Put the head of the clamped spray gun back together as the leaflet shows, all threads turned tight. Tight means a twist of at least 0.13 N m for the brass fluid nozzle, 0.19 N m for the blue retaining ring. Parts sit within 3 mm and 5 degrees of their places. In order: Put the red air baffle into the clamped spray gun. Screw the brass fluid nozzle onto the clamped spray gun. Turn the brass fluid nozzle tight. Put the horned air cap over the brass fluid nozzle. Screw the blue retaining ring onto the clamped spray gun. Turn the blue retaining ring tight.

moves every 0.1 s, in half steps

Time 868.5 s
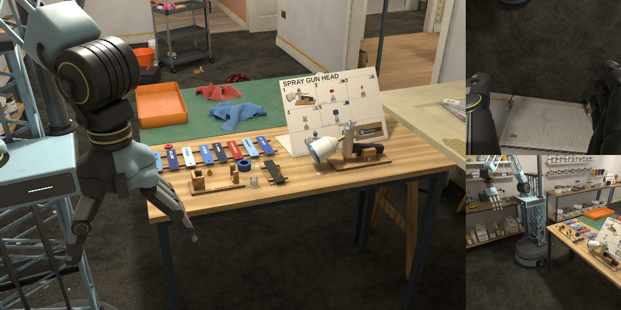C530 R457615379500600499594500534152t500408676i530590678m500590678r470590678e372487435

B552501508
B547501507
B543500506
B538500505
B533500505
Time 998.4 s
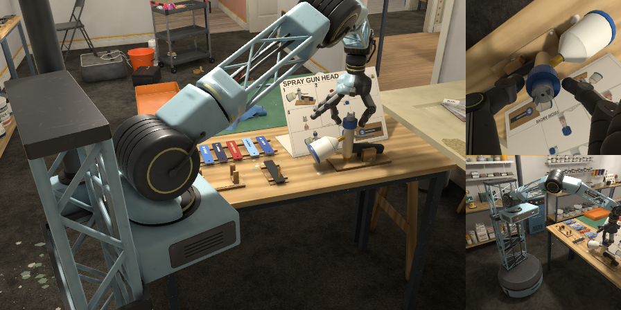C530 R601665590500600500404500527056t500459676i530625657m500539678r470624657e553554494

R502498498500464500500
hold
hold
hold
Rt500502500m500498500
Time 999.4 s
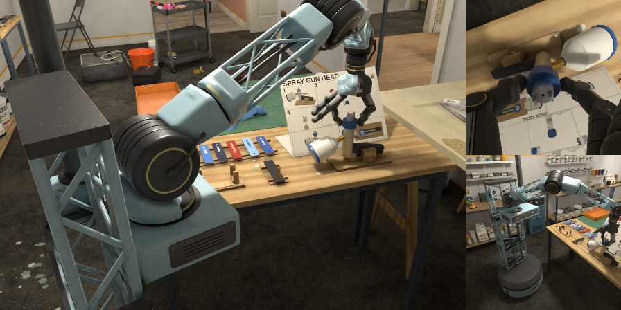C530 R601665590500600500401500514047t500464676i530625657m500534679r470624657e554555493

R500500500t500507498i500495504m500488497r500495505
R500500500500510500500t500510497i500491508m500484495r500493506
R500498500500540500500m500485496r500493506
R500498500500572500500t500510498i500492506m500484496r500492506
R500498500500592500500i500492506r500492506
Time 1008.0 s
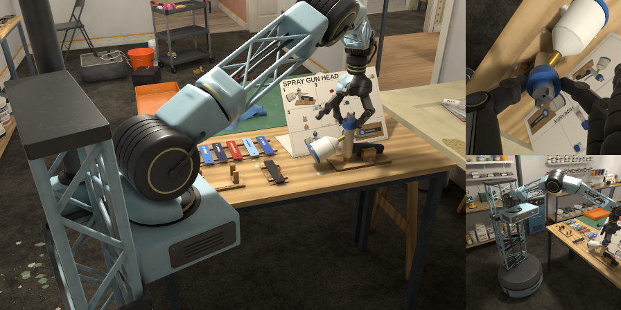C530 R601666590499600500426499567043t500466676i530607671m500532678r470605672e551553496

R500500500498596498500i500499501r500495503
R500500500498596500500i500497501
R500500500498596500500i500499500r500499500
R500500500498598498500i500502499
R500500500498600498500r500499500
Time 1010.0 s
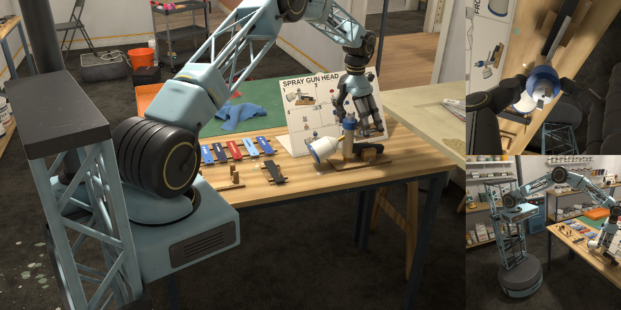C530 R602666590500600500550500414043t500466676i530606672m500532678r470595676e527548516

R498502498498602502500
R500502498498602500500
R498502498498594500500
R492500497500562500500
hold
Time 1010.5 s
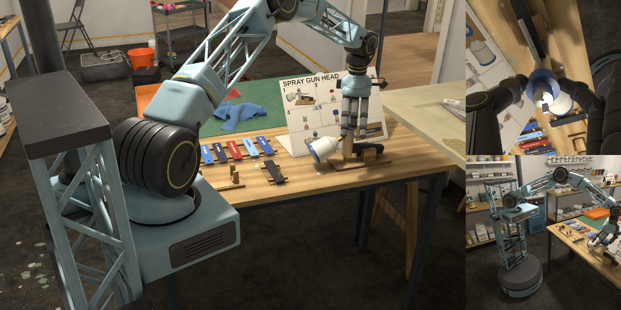C530 R603666590500600500477500403041t500466676i530606672m500531678r470595676e522550521

R490500503
hold
Rt500520494m500473491r500499501
Rt500509498i500501499m500487497
R490502503500500502500t500499500i500501500m500499500r500500499
Rm500501500r500500499
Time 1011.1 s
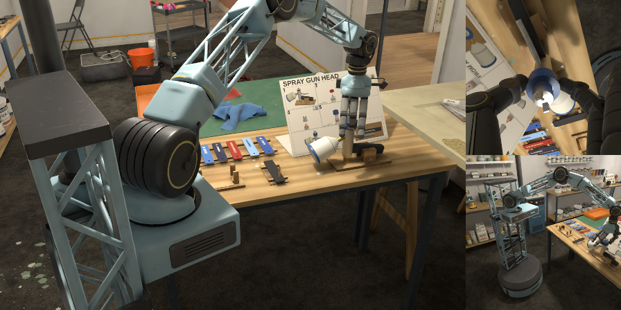C530 R602666590500600500476500403043t500465676i530605672m500532678r470594676e522550521

R494502501500502502500t500499500i500501499
R496486499t500499500m500499500r500501500
R498464498500502500500t500499500m500499500r500503499
R495440497t500495500i500502499m500503500r500506498
R493424493t500491499i500511492m500508499r500516491
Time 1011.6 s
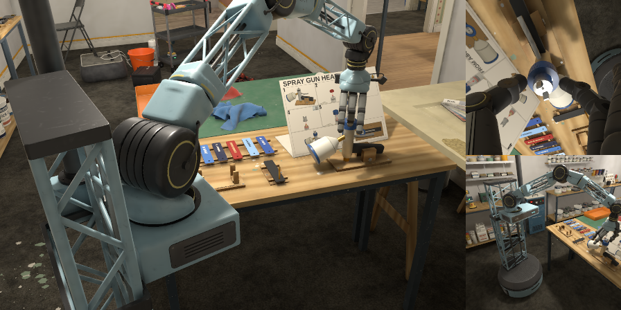C530 R601660590500600500474500403048t500463676i530606671m500534678r470597675e520546520

R488420486t500489500i500513490m500511500r500519489
R481424476t500491500m500510500r500516490
R474442469i500510492r500511492
R471464468i500507494r500509493
R478486475i500505496r500507494e487466482
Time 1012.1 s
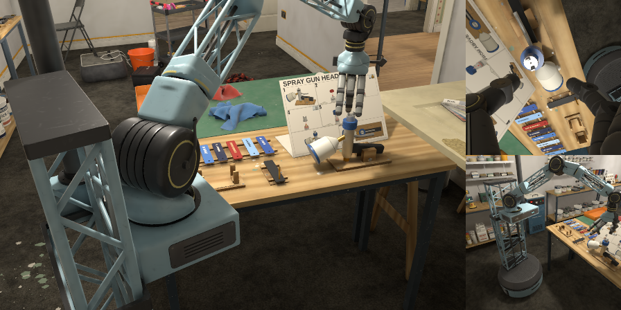C530 R596644584500600501474501403070t500452676i530622660m500546678r470618662e514533514

R490496487i500503497
Rr500503497
Rr500502499
Rr500501500
Rr500501500
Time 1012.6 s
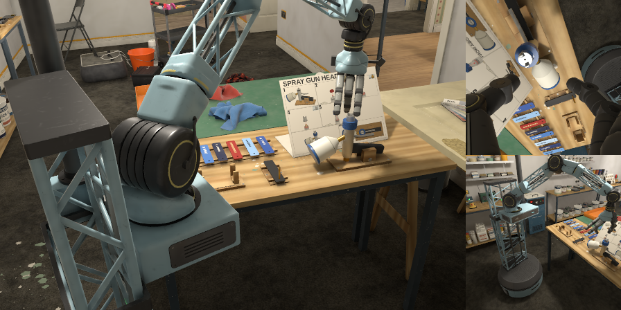C530 R595643582500600500474500403071t500452676i530624657m500546678r470625657e514531513

hold
hold
hold
hold
hold
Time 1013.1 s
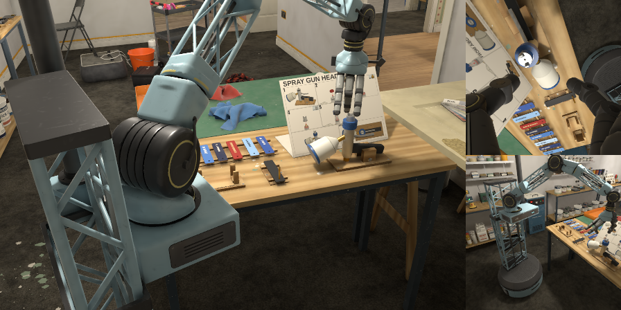C530 R595643582500600500474500403071t500452676i530624657m500546678r470625657e514531513

hold
hold
hold
hold
hold
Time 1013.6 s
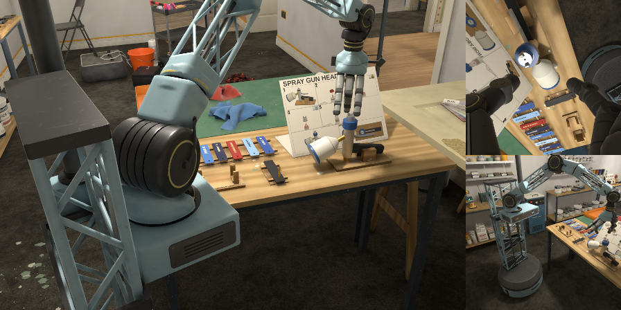C530 R595643582500600500474500403071t500452676i530624657m500546678r470625657e514531513

done
